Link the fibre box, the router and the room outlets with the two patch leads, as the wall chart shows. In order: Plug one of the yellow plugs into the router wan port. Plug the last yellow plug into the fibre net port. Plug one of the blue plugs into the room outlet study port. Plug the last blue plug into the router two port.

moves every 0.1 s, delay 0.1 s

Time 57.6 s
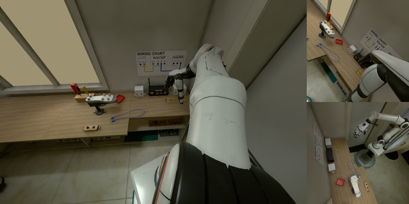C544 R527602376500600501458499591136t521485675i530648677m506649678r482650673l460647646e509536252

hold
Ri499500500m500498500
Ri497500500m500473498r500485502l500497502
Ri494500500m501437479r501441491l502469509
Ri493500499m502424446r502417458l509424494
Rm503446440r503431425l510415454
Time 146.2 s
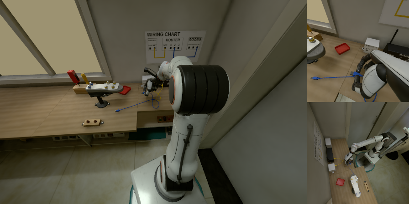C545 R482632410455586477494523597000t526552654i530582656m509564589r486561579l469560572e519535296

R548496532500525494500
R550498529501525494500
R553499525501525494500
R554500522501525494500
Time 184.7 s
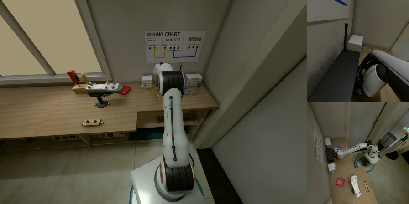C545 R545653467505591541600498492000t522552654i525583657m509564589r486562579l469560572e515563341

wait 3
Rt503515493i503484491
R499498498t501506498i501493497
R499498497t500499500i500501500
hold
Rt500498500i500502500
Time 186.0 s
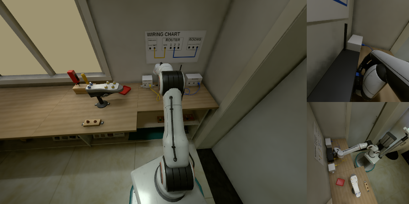C545 R545652467505591541600498492008t523547654i525589657m509563593r486561581l468559573e515562341

Rt501499501i500499500m500500508r500498509l501498507
Rt501499501m500499507r500498507l500500504
Rm500500503l500501504
R500495498m500500503r500500503
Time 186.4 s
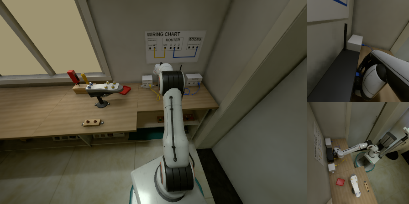C545 R545652467505591541600498492008t523546654i525588657m509562602r486558591l469556581e515562341

R500490495t501499501l501500502
R500481488r500500501
R501475480
R502470473
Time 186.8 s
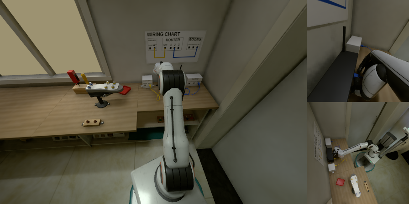C545 R545647463505591541600498492009t524545655i525588657m509562605r486557594l470556584e515557336

R502469469t500500499m499500501
R502470467
R502470467
R503471467
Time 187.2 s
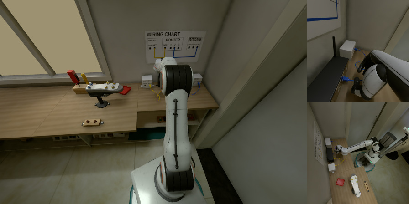C545 R546634451505591542600498493009t524545654i525588657m509562605r486557594l470556584e516546322

R503471466499501500500
R502472466
R502473467
R502476471
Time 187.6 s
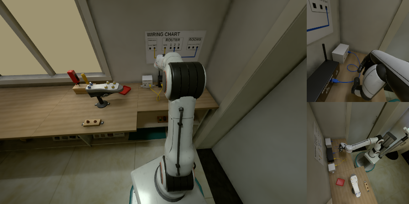C545 R547624438505591542600498492009t524545654i525588657m509562605r486557594l470556584e517540311

R502481476
R501487484
R501492490
hold
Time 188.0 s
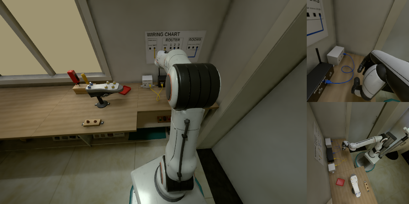C544 R547616428505591542600498492009t524545654i525588657m509562605r486557594l470556584e517536300

R501498498
hold
hold
hold
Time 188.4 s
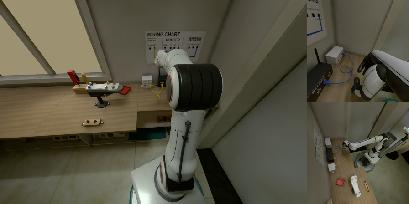C545 R547615427506591541600498492009t524545654i525588657m508562605r486557594l470556584e517536299

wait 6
Ri501500500
hold
hold
Ri499500499
hold
Ri499500500
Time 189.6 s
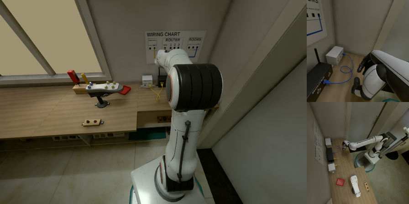C545 R547615427506591541600498492009t524545654i525588656m508562605r486557594l470556584e517536299

done
